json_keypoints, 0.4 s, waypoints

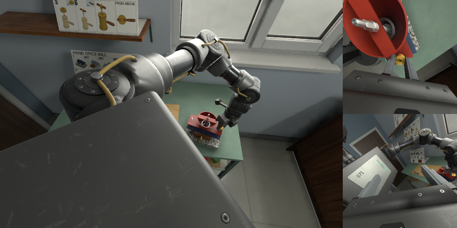R 362 -103 602, -37 93 -7, 88 32 -36, 110. L 530 291 132, -6 9 -99, 100 -6 -7, 25. Head 60 54. Camera 87 63 827, 30 51 -81, 86 -51 0
{"right": {"points": [406.3, -213.8, 610.2, 305.0, -123.6, 625.2, 418.8, -81.6, 578.5]}, "left": {"points": [536.8, 280.3, 250.9, 552.1, 289.5, 130.1, 507.2, 292.1, 133.0]}, "head": [1.039, 0.942]}

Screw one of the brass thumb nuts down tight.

{"right": {"points": [406.3, -213.6, 610.2, 305.2, -123.2, 625.2, 419.1, -81.4, 578.5]}, "left": {"points": [537.6, 280.8, 251.4, 553.7, 308.7, 131.9, 505.3, 273.2, 132.2]}}
